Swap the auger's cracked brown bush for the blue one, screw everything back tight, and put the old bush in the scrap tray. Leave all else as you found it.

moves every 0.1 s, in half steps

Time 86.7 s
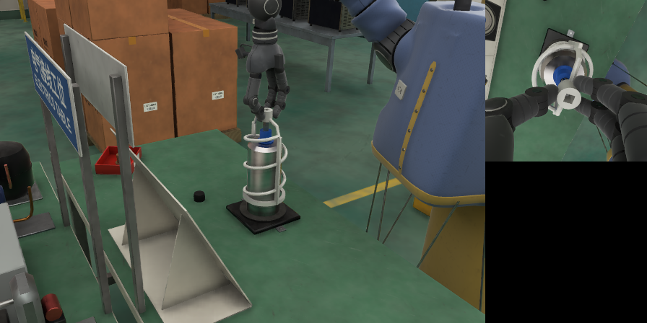C526 R512605531505600505565493576016t500480675i515518677m485520677e522478632

R502512498
hold
hold
hold
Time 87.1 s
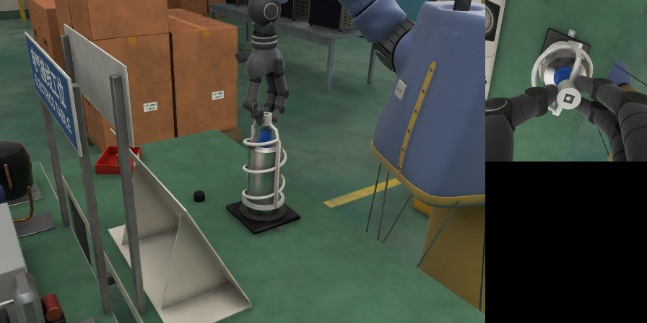C526 R512607531505600504565494576016t500480675i515518677m485520677e521479632

R504508499
R504518499
R504522499
R504518501
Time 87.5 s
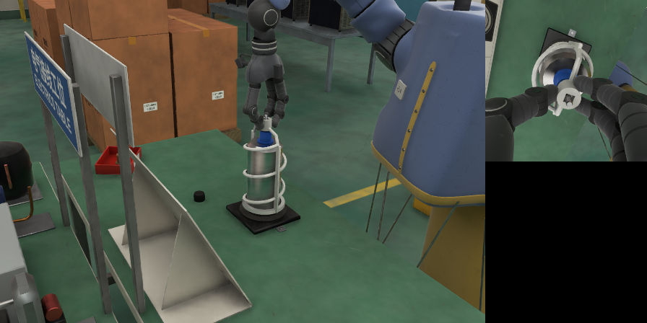C526 R512611531505600504565494576016t500480675i515518677m485520677e519481631

R504510501
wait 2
R504502501t500513495i500490497m500488496
R504498501t500501500i500499500m500499500
Rt500499500i500501500m500501500
Rt500498500i500503500m500503500
